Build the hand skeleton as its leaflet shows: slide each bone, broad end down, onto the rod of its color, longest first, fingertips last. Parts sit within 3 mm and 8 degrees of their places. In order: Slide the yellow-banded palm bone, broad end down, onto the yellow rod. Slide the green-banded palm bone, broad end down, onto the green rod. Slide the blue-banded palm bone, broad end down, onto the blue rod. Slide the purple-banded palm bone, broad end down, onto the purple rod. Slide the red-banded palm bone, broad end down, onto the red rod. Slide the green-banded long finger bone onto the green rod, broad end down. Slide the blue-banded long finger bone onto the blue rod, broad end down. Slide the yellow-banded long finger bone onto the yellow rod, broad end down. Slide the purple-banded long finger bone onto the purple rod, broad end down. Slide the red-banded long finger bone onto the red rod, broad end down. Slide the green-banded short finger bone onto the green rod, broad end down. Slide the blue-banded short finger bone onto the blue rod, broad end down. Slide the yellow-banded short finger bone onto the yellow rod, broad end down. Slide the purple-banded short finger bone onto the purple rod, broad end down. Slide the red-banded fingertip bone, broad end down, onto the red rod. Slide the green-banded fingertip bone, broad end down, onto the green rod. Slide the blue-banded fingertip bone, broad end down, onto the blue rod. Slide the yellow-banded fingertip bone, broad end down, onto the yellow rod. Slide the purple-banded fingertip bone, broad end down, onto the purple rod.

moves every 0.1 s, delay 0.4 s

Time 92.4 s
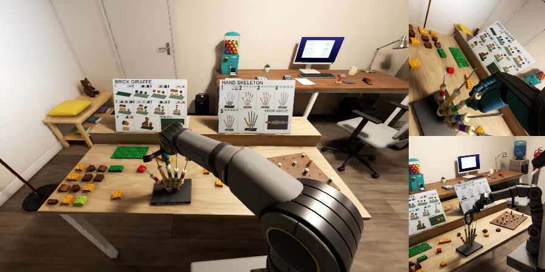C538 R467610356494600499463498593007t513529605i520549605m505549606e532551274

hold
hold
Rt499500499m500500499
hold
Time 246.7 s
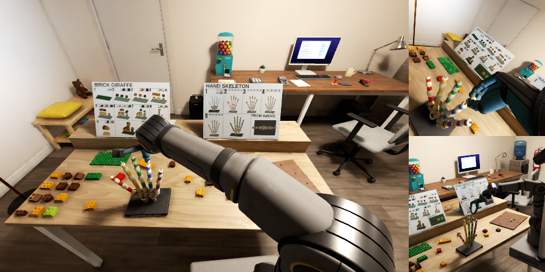C538 R454595342476597501472493596005t513530604i520547606m505548605e535552266

R502500501
hold
hold
R501499501
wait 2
R499501501501501498500
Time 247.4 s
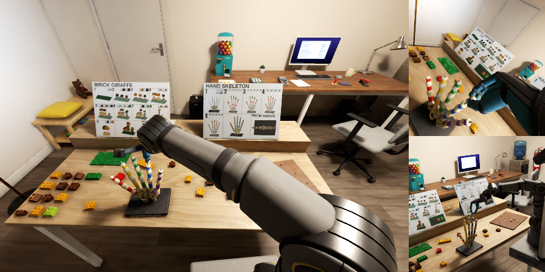C538 R455595342476597501472493596005t513530604i520547606m505548605e535552266

R498503501
R498505501
R499506501501500499500
R500507501
R500508501
R500508500
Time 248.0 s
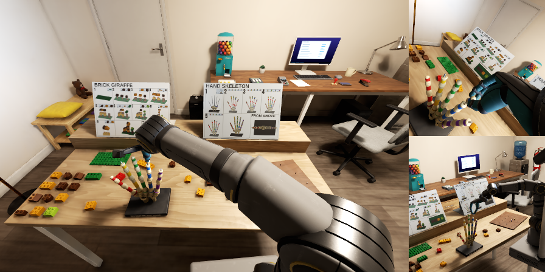C538 R454595342478598502473492596005t513530604i520547606m505548605e534552266

R500507501
hold
hold
hold
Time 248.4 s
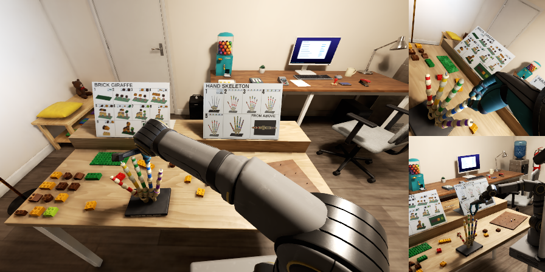C538 R454598342479598503473492596005t513530604i520547606m505548605e534552266

Rt500502499i500499499m500498499
Rt499500500i500499500m500499500
Rt500499500i500501500m500501500
Rt500499500i500502500m500502500
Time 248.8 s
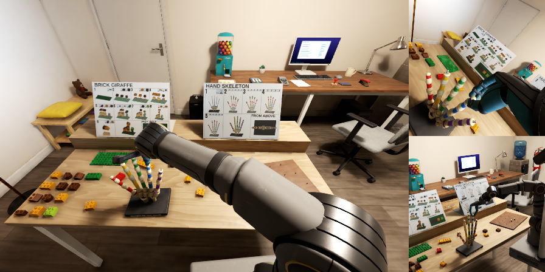C538 R454599342479598503473492596005t513530604i520547606m505548605e534552267

Rt500498500i500503500m500503500
Rt500497500i500504500m500504500
Rt500495500i500507500m500506500
Rt500497500i500505500
Rm500503500
hold
R501495500t500498500i500502500m500502500
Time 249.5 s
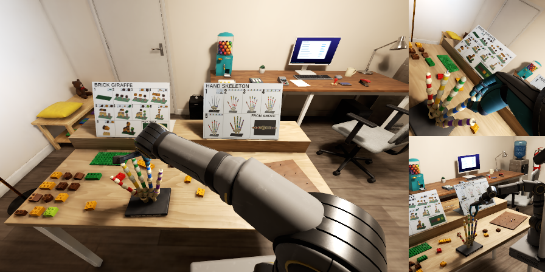C538 R454599342479598503473492596012t512526605i520551606m505551605e534552267

R503487500
R513483503499501500500
R531486508499503500500
R548495514499505500500
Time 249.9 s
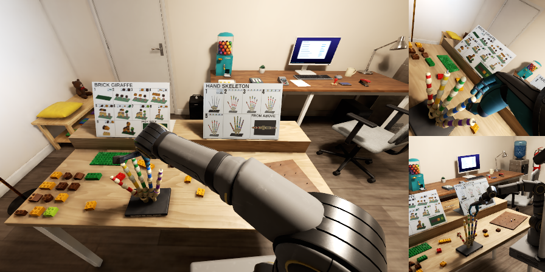C538 R454599342479598503473492596018t512524605i520555606m505555605e534552267

R559506517499506500500e531501491
R562515517499506499500
R563521517499506499500
R563523518499507499500
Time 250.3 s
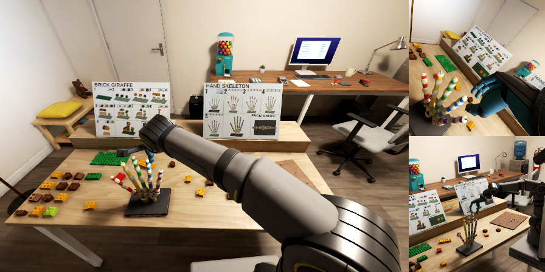C538 R462595344479598502476492597022t512522604i520557606m505557605e538551265

R563524518499507499500
R562524518499508499500
R562524517499508499500
R562525516499508498500
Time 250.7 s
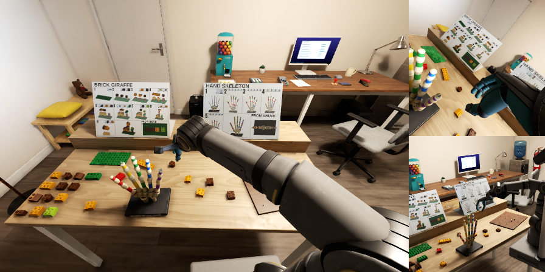C538 R483601350479598503483493598022t512522605i520557606m505557605e548552261

R563525515498508498500
R563525513498508498500e510502498
R563525512499509499500e510502499
R563525510499509499500
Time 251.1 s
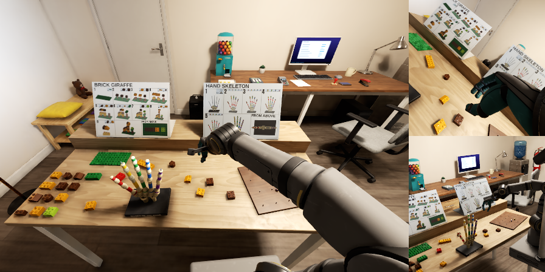C538 R504609355480598504492494599022t512522605i520557606m505557605e553553258

R563526509499509499500
R563525507499509499500
R563526505499508499500
R563526502499508498500
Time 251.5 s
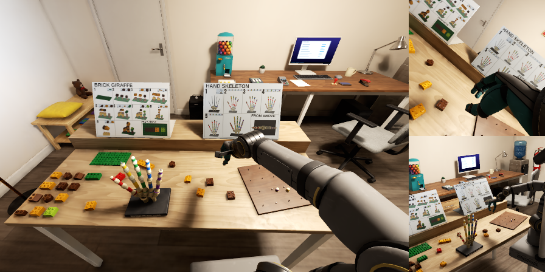C538 R523617359482598504500496600022t512522605i520557606m505557605e555554258

R563526500499508498500e513505506
R563526497499508498500
R563527495499508499500
R562527492499508499500
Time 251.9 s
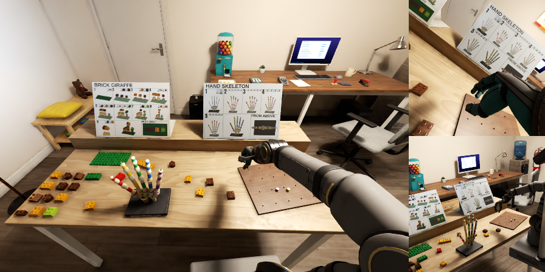C538 R544626361483598504510497599022t512522605i520557606m505557605e557555258

R562527490499508499500
R561527487499507499500
R559527486499507499500
R553527486499506499500
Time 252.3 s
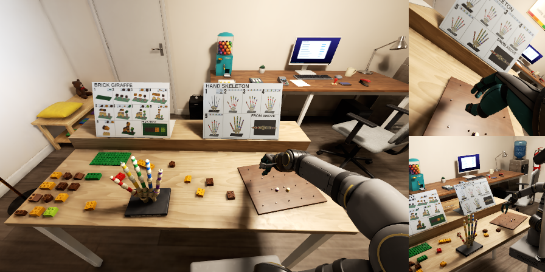C538 R566635359484599505519498598022t512522605i520557606m505557605e563557260

R545526488499505499500
R532523491499504499500
R519519495
R508512498
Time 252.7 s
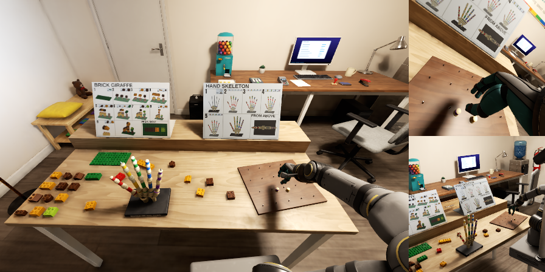C538 R589645354485599505528499596022t512522605i520557606m505557605e573562259

R503506500
hold
hold
hold
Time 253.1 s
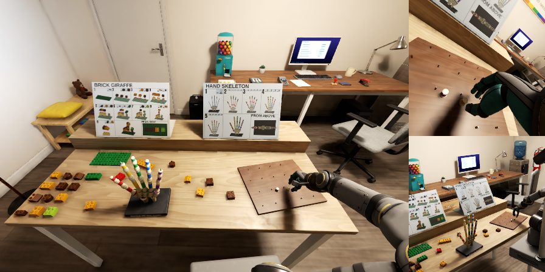C538 R597652352486599504531500595022t512522605i520557606m505557605e578565260

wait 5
R499500500
hold
hold
hold
R497505502
R494510503
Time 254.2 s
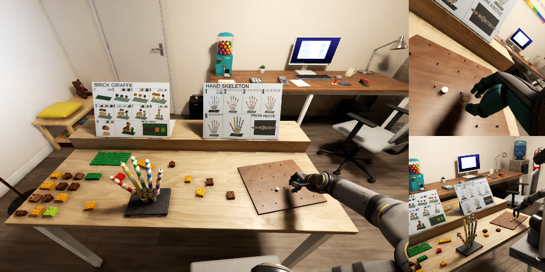C538 R598653351486599504531500595022t512522605i520557606m505557605e578566260

R492513504
R493512503
R495508502
hold
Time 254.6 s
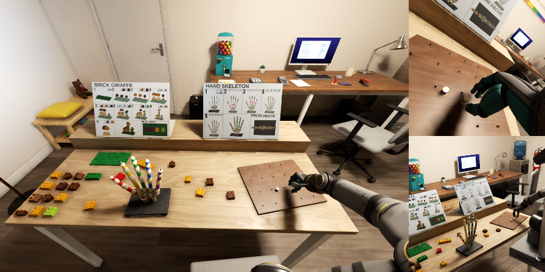C538 R597654352486599504531500595022t512522605i520557606m505557605e578566260

hold
Rt501504500i500496500m500497500
Rt501506500i500494500m500495500
Ri500494500m500495500
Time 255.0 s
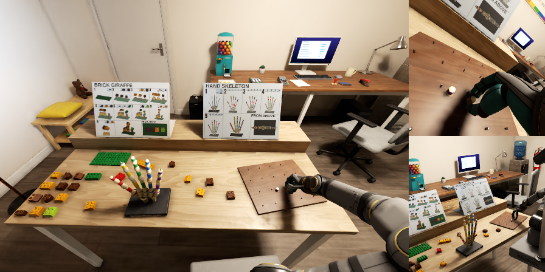C538 R595657352486599504531500595022t512522605i520557606m505557605e578566264

Rt500505500i500499500m500494500
Rt500504500i500499499m500494500
Rt500504500m500494500
Rt500501499i500496499m500499499
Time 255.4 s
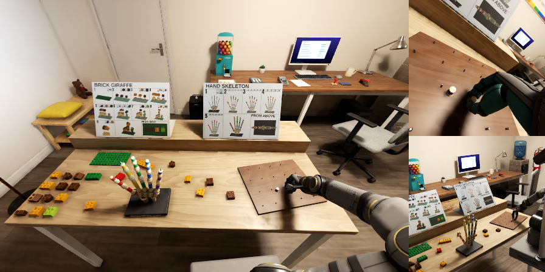C538 R595657353487599505532500595015t513526605i520554606m505554606e578566264

Rt500505498i499494499m500498498
hold
Rt500504499
Ri500499500
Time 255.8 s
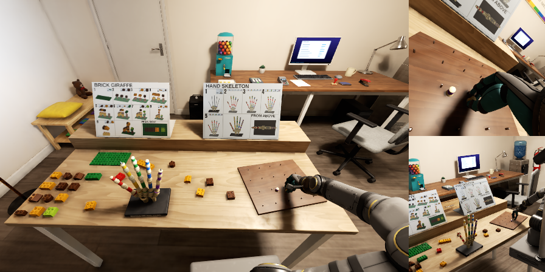C538 R595657353486599505532500595009t513529605i520553605m506549606e578566264

Rt499502499
hold
hold
R500493501
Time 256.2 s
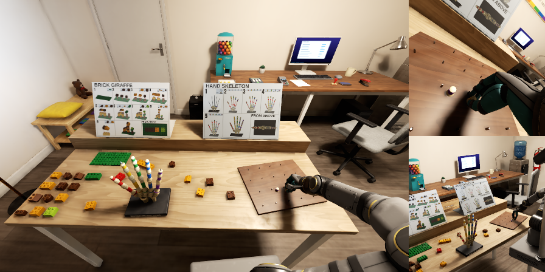C538 R595658352486599504531500595006t513530604i519549605m506549605e578566264

R499485501
R490475504
R479468507500499499500
R462465512500498499500
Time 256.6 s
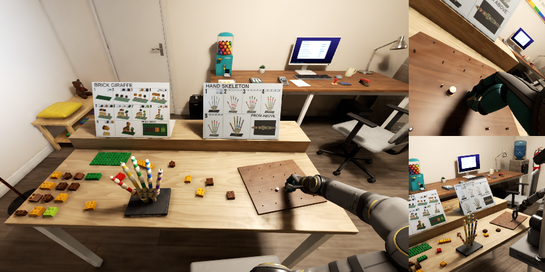C538 R595657353486599505531500595007t513530604i520549605m506549605e578566264

R450465516500497498500
R441468518500496499500
R437470517500496499500
R436471514500496499500
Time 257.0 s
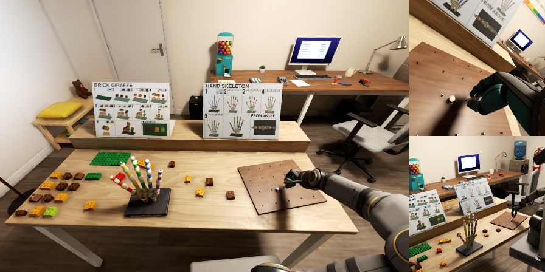C538 R589647355487599505531499595007t513530604i520549605m506549605e572561262

R435472510500497499500
R435473507500496499500t500504499
R435473504500496499500m500497499
R434472502500495498500e491498491
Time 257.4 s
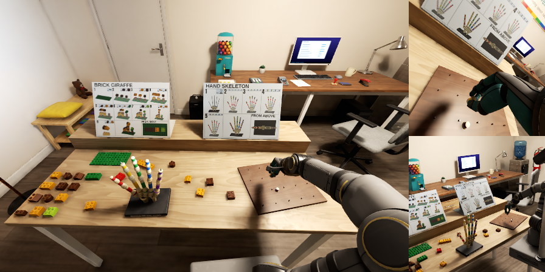C538 R568637360489599504527499596007t513530604i520549605m506549605e558555264

R434471500501495498500i500499499e496499492
R433471497501495498500e497500494
R434472495500496499500e495499497
R434473493500496499500e494499501
